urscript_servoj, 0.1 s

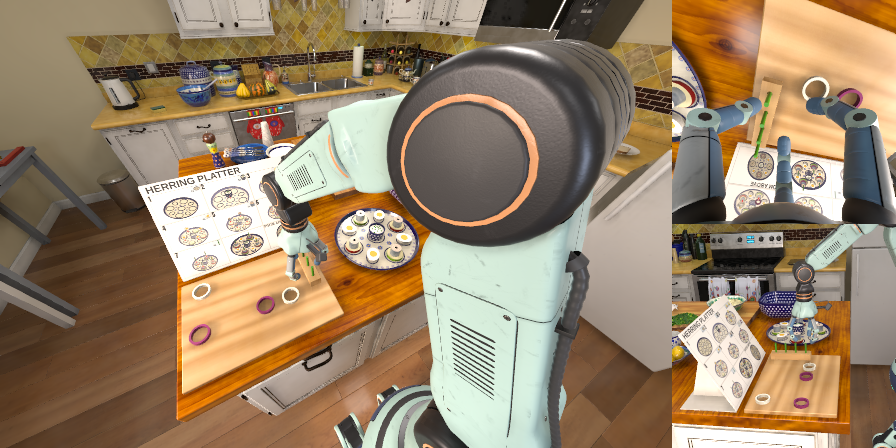R joints -12 9 111 -3 52 -60, 406 83 118, 0 -1 -100, 27 96 -1, 58, tips 0 -37 146, 32 19 146, -32 18 146. Torso joints 276. Base. Camera 45 172 616, 64 -33 -70, -47 -89 0
servoj([-0.2097, 0.1638, 1.9447, -0.0544, 0.9027, -1.0516])
rq_move(151)
set_thumb([0.000, -0.037, 0.146])
set_index([0.032, 0.019, 0.146])
set_middle([-0.032, 0.018, 0.146])
set_torso([0.276])
set_base([0.000, 0.000, 0.0000])

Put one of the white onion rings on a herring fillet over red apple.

servoj([-0.2948, 0.1933, 1.9737, -0.0602, 0.8490, -0.9617])
set_index([0.031, 0.018, 0.146])
set_middle([-0.031, 0.018, 0.146])
